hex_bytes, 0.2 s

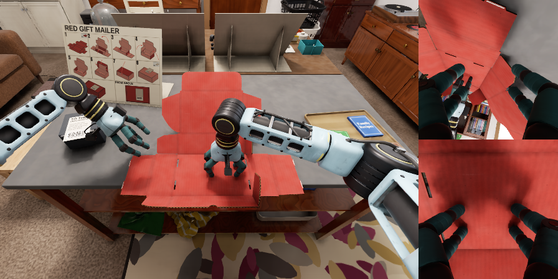R 46 515 329, 0 100 1, -100 0 -1, 61, tips 18 -39 130, 19 38 131, -19 39 131, -19 -39 131. L -209 447 385, 61 79 -5, -23 24 94, 62, tips 19 39 131, 19 -39 131, -19 -39 132, -19 39 131. Base. Head 0 49. Camera 1311, 0 75 66, 100 0 0

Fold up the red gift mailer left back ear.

7FA8018038008008007298008008008008008008008008008008008008008BB94D8117957CA71A800800800800800800800800800800800800800800800800800
